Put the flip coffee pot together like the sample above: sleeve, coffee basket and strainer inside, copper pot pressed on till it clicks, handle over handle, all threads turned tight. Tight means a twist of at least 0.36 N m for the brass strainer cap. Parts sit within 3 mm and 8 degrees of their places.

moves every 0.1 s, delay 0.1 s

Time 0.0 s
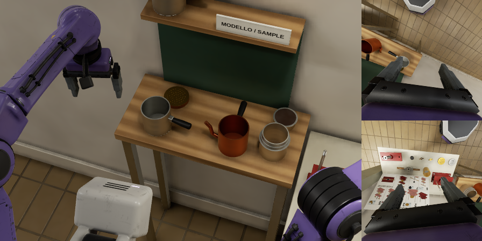C554 R623741371500600500400500508094e546685337 L436741442500600500400500508094e399692366

hold
B505500505
B518500517
B534501532
R496501507 L496503506 B547502545
R495502510 B553502551
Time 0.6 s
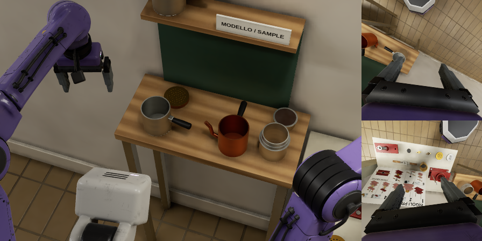C554 R619740388500600501400500502094e545684348 L428739447500600501400500502094e396691370

B553502550
B545502543
L501497494 B531501531
B514500513
R503498492 L504497493
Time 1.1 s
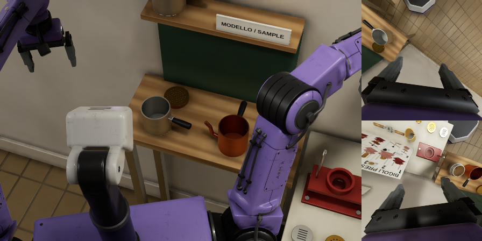C554 R603741437500600499401500488094e536685385 L405741466500600499401500487094e386692383

R504499493
L503498498
hold
hold
hold
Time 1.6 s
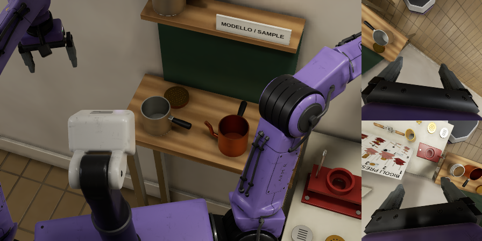C554 R604741435500600500401500488094e536685386 L406741465500600500401500488094e386692384

hold
hold
hold
hold
hold
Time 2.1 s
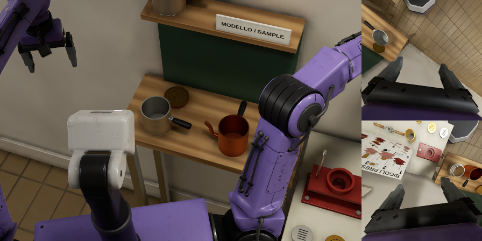C554 R604741435500600500401500488094e535685386 L406740465500600500401500488094e386692384

R487505502501497500500
R474511504502494501500
R455520508503490501500e462494500
R442526510504488501500e453494500
R436533511505487501500e452495498
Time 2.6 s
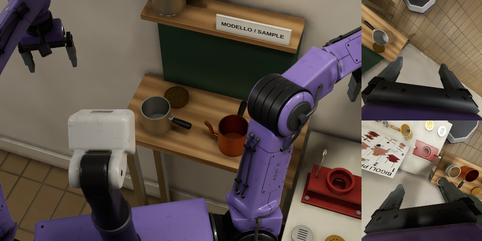C554 R595745437499600502402500481094e530683385 L406740465500600500401500488094e386692384

R437538511505486502500e459496494
R441545509505486503500e468498494
R446551507504486503500e475500497
R449556505504486503500e481502499
R450558506504486503500e486503502
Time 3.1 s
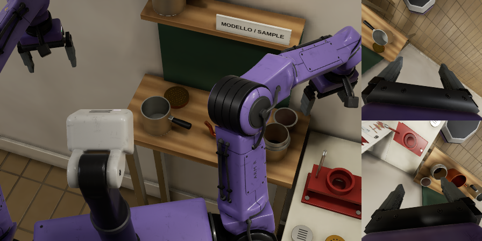C554 R570762442496600509408500462094e513682385 L406741465500600500401500488094e386692384

R451559506504487503500e490504505
R453558506504487502500e494505508
R459551505504489502500e497505509
R467541504503491501500e499505509
R479525503502494501500e500503506
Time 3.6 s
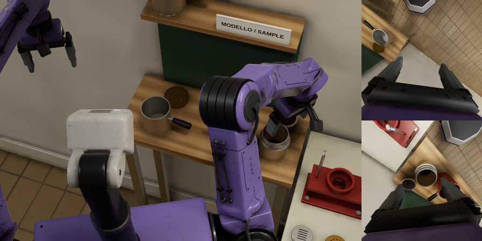C554 R551786445491599513416500445094e509684387 L406741465500600500401500488094e386692384

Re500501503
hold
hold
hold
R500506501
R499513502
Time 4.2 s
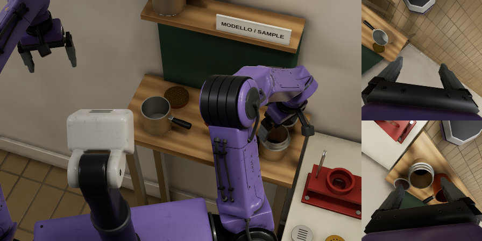C554 R547790446490599514418500442094e509684389 L406741465500600500401500488094e386692384

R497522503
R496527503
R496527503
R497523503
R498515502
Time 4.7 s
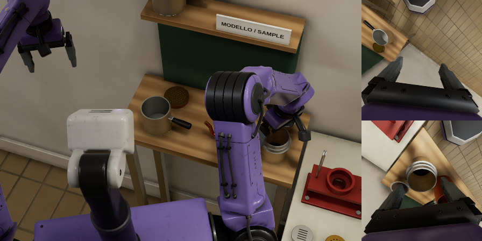C554 R546799447490599514418500442094e512687393 L406741465500600500401500488094e386692384

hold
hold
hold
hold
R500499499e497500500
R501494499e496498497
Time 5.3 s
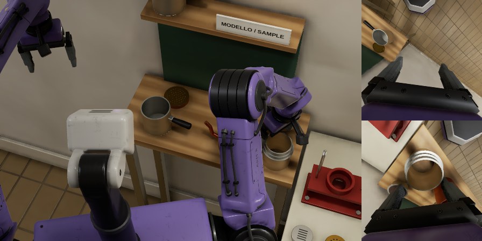C554 R546802448490599514418500442094e513688395 L406741465500600500401500488094e386692384

R502487498e495496493
R502478497e494492487
R503472494501500501500e494490482
R505472488503496503500
R508476481505491505500
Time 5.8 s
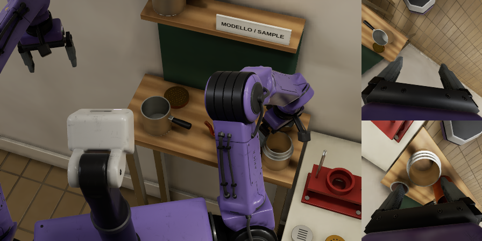C554 R547797447490598514418500442094e511686392 L406741465500600500401500488094e386692384

R509484477507487507500
R509491476508486508500e530487476
R506497483507489506500e522492485
hold
R500500497
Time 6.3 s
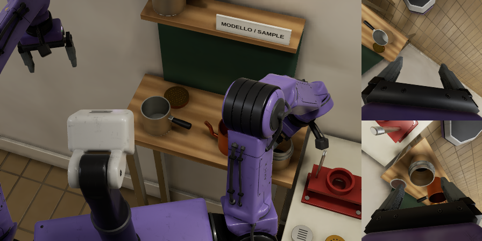C554 R550790438479595521428500430094e519680381 L406740465500600500401500488094e386692384

hold
hold
hold
hold
hold
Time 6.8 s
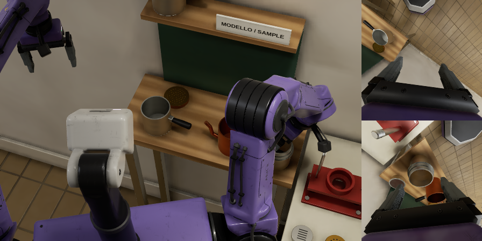C554 R549790438478595522429500429094e520680381 L406741465500600500401500488094e386691384

R499506501
R497512503
R495521504
R495527506
R495527506
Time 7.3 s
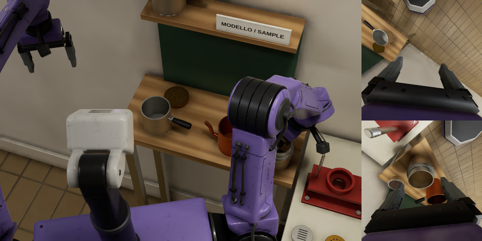C554 R549793438478595522429500429094e522681383 L406741465500600500401500488094e386691384

R495523505
R497514503
R498506501500500500500
hold
hold
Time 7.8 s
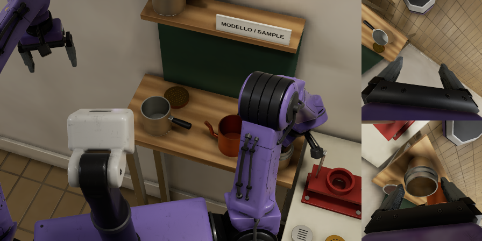C554 R547802440478595522430500429094e526684388 L406741465500600500401500488094e386691384

hold
hold
R500500500500500500460
R500500500500500500460
R500500499500500500460
R500500500500500500490
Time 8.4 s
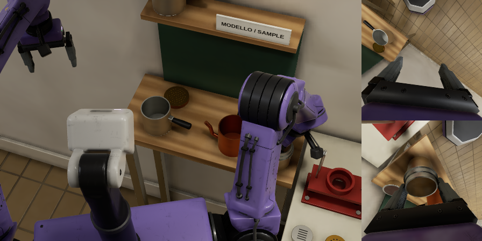C554 R547802440478595522429500429077e526684388 L406741465500600500401500488094e386691384

R500496500500500500490
R500488500500500500490e491497495
R496474500500499500500e482492486
R489457500500497500500e473488476
R479446501500494500500e468486468
R470442502500491500500e466487465
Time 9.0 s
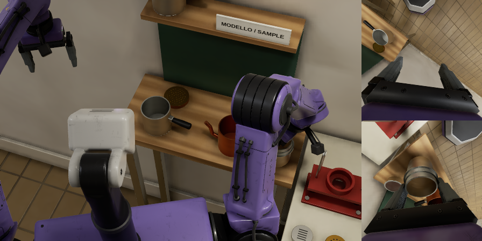C554 R546795441478595522430500428077e521682384 L406741465500600500401500488094e386692384

R459448506500489500500e468491468
R448457511500489500500e470496475
R438469516499488501500e472500484
R430481521499488501500
R425490524500488501500
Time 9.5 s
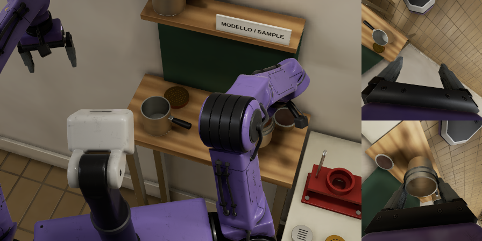C554 R530775444476595519440501420077e507678373 L406741465500600500401500488094e386692384

R422497525500488501500
R422500525500488501500e492505512
R422502526500488501500e499506517
R422502527501488501500e504507523
R422503528501488501500e500511528
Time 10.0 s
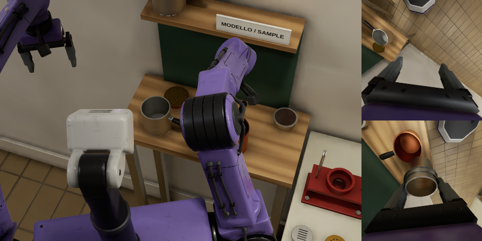C554 R499773456473595513455500411077e500680376 L406741465500600500401500488094e386692384

R424503529501489501500e499514533
R428505530500489501500e494519536
R438507527500490501500e496521536
R451508523501492501500e496520531
R467507516501495502500e497515521
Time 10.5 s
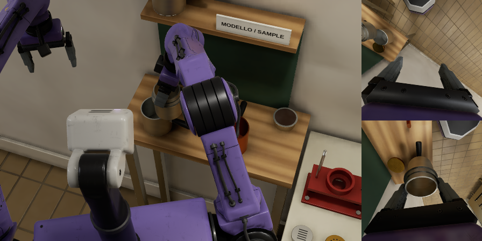C554 R470775468472596508470499405077e499687389 L406741465500600500401500488094e386691384

R482503509e498509512
hold
hold
hold
hold
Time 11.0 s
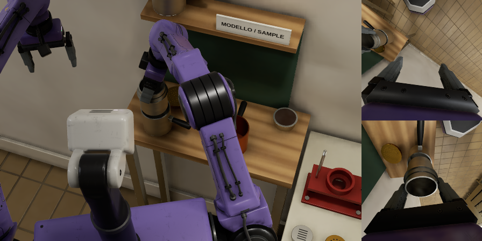C554 R462776473470595508474500403077e499691394 L406741465500600500401500488094e386692384

hold
R500500500
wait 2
R500501500
R501503500
R502505500
R502506500
R501506499
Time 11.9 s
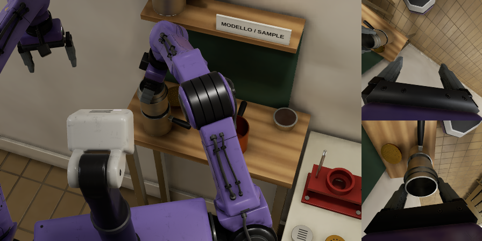C554 R462778473470595508474500403077e499691395 L406741465500600500401500488094e386692384

R500506499
R500506499
R500506500
R500505500
hold
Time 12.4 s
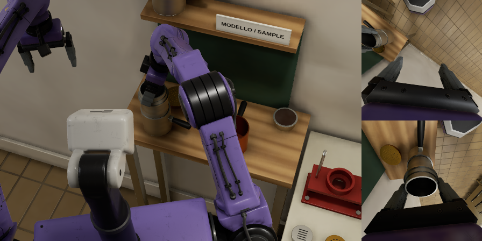C554 R462780473470595508474500403077e499691395 L406741465500600500401500488094e386692384

hold
hold
R500505500
R500511500
R500520500
R500525500
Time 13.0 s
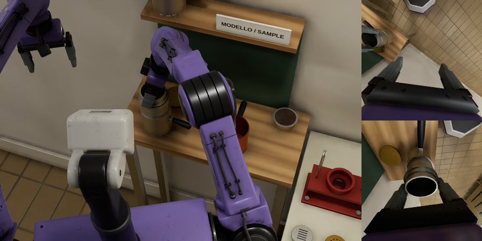C554 R462783473470595508474500403077e499692396 L406741465500600500401500488094e386692384

R500528500
R500527500
R500521499
R500514499
hold
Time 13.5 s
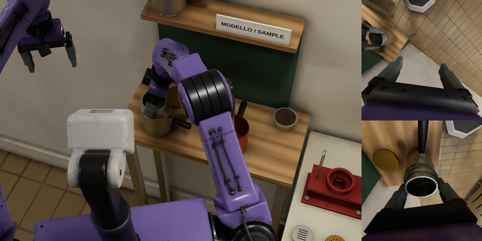C554 R462793473470595508474500403077e498696400 L406741465500600500401500488094e386692384

hold
hold
hold
R500500500500500500517
hold
hold
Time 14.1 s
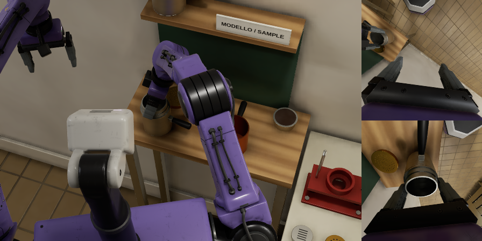C554 R462794473470595508474500403093e498696401 L406741465500600500401500488094e386692384

hold
R501496500
R502489500
R506478499500501500500
R510469498500502499500e503485484
R525470495501509498500e504480477
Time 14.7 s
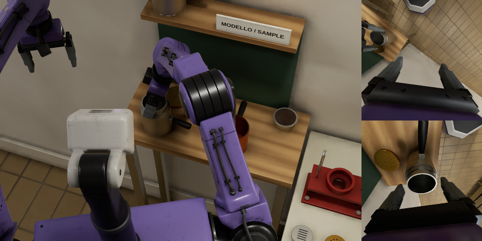C554 R463790473470595508474500404094e499695400 L406741465500600500401500488094e386692384

R545481492503519497500e504477471
R564495491504528497500e507478470
R576503492504533498500e509481474
R581506494503535499500
R582507496503535500500
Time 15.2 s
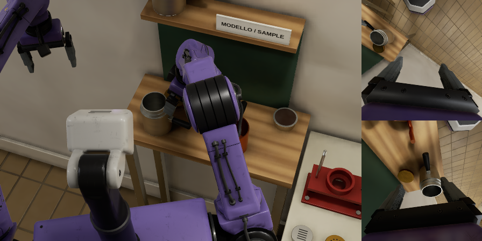C554 R484785469477595521445505417094e501686389 L406741465500600500401500488094e386692384

R582507497503535501500
R582507498504535502500e517494495
R582508499504535502500
R581509500504534503500
R577513502503532503500
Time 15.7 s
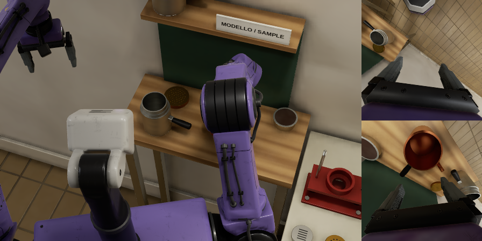C554 R518788467488593534412506453094e508683385 L406741465500600500401500488094e386692384

R572518504501529503500
R567525506499527503500
R565531508496526502500e517521534
R559534509494524502500e512526538
R551532509493520501500e507528537
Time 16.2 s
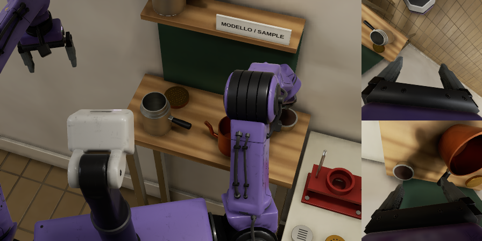C554 R547797467498593536400501492094e519686392 L406741465500600500401500488094e386692384

R537524507495515501500e505523528
R522514504497509500500e502514517
hold
hold
hold
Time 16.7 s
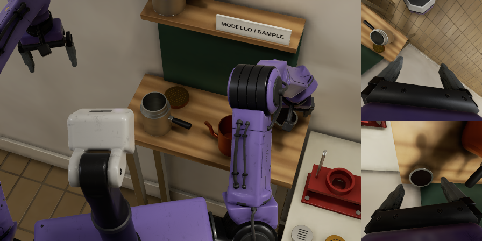C554 R559804469502595531400500509094e522694403 L406741465500600500401500488094e386691384

hold
hold
R500504501500500500490
R500508502
R500514504
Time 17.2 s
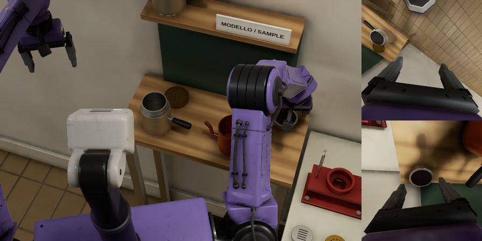C554 R559805469503595531400500509084e522694403 L406741465500600500401500488094e386691384

R500518506
R501518506
R501515505
R500509503
R500504501
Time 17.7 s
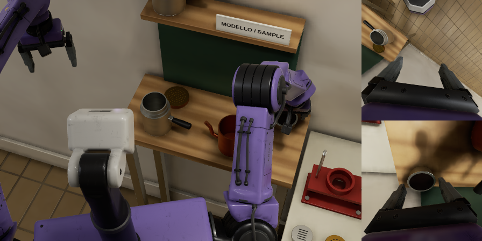C554 R559811471503595531400500509084e525698406 L406741465500600500401500488094e386691384

hold
hold
hold
R500500500500499500484
hold
hold
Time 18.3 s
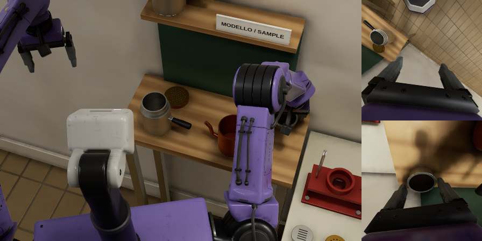C554 R559812471503595531400500509070e525699407 L406741465500600500401500488094e386691384

hold
R500498500500500500497
R500492500
R498484499
R491475493500499500500
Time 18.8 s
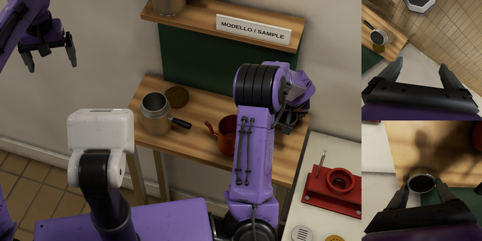C554 R559811472502595531400500508070e525698407 L406741465500600500401500488094e386691384

R482468486500498500500
R471464479500496500500
R463464475500494500500e469474465
R458464477500493500500e466476463
R456463481499493500500
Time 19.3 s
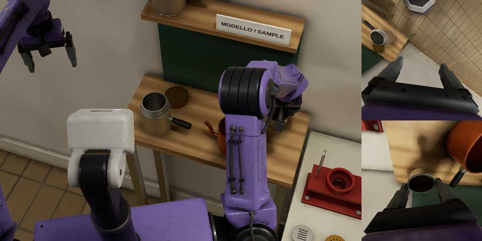C554 R549798465501595531400500503070e517690398 L406741465500600500401500488094e386692384

R452463488499492500500
R446465494499491500500
R438470500500489500500
R431476503499488500500e477495477
R425483506499488500500e487496483
